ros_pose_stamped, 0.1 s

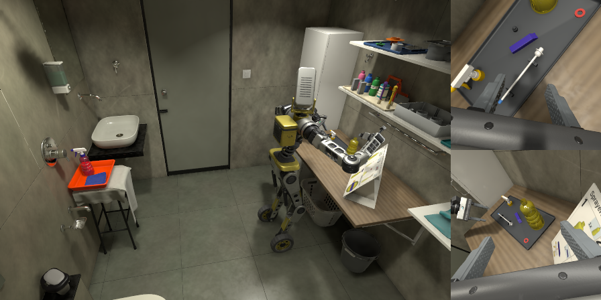R 435 -227 1149, 44 76 -48, 78 -59 -23, 100. L 413 230 962, 50 -30 -81, -83 -42 -36, 60. Base. Camera -812 -1464 2003, 17 82 -54, 98 -21 0
right_pose: {position: {x: 0.4354, y: -0.2267, z: 1.1490}, orientation: {x: -0.794, y: -0.329, z: -0.406, w: 0.312}}
right_gripper: {position: 0.0995}
left_pose: {position: {x: 0.4130, y: 0.2299, z: 0.9620}, orientation: {x: -0.786, y: 0.537, z: -0.305, w: 0.018}}
left_gripper: {position: 0.0603}
base: {forward: 0.0000, left: 0.0000, turn_left: 0.000}

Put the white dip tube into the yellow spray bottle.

right_pose: {position: {x: 0.4267, y: -0.1873, z: 1.1201}, orientation: {x: -0.765, y: -0.340, z: -0.455, w: 0.304}}
left_pose: {position: {x: 0.4166, y: 0.2015, z: 0.9504}, orientation: {x: -0.759, y: 0.589, z: -0.270, w: 0.068}}
